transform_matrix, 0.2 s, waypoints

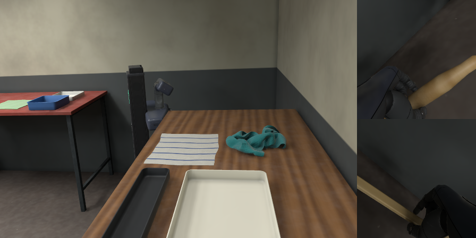R 573 -109 330, 0 0 -100, 97 -26 0, 10, tips 15 30 124, 15 64 125, 7 45 63, -10 43 56, -22 41 51. L 480 -100 102, 0 0 -100, -89 45 0, 16, tips 15 -25 124, 15 -67 125, 7 -45 63, -10 -42 56, -22 -42 51. Base. Camera -200 -2253 1351, 15 95 -28, 98 -17 -6
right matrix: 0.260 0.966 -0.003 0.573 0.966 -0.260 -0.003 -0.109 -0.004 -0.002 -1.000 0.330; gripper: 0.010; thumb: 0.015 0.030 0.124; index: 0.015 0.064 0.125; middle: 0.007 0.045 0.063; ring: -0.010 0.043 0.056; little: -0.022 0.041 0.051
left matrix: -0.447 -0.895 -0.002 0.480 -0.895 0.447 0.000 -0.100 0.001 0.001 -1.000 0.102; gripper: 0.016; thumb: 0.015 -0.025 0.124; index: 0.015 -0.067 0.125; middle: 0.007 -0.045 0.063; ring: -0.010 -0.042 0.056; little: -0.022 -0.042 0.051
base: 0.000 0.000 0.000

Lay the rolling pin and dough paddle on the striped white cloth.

right matrix: 0.265 0.964 -0.003 0.574 0.964 -0.265 0.001 -0.109 0.000 -0.003 -1.000 0.333; gripper: 0.000; thumb: 0.017 0.049 0.118; index: 0.018 0.046 0.119; middle: 0.007 0.044 0.063; ring: -0.010 0.042 0.056; little: -0.021 0.041 0.052
left matrix: -0.455 -0.890 0.000 0.481 -0.890 0.455 -0.001 -0.101 0.001 0.000 -1.000 0.104; gripper: 0.001; thumb: 0.017 -0.049 0.116; index: 0.018 -0.044 0.117; ring: -0.011 -0.043 0.056
base: 0.000 0.000 -0.001
